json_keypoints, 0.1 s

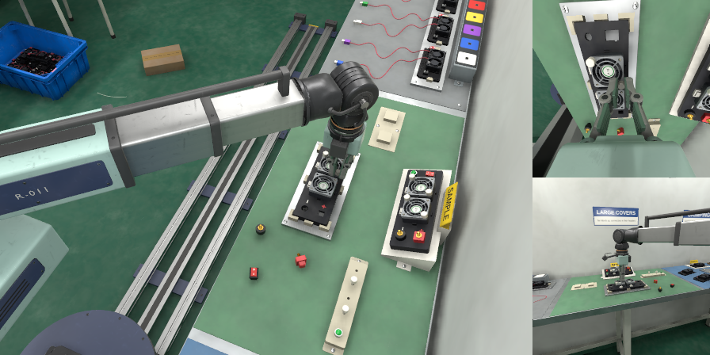R 528 -534 58, 2 -2 -100, 0 -100 2, 10. Base. Camera -75 -612 796, 56 23 -79, 37 -93 0
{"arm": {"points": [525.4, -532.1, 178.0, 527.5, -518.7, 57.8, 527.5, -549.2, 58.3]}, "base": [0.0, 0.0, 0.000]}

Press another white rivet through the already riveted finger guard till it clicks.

{"arm": {"points": [525.4, -532.1, 177.5, 527.5, -524.0, 57.4, 527.5, -544.0, 57.7]}, "base": [0.2, 0.0, 0.000]}
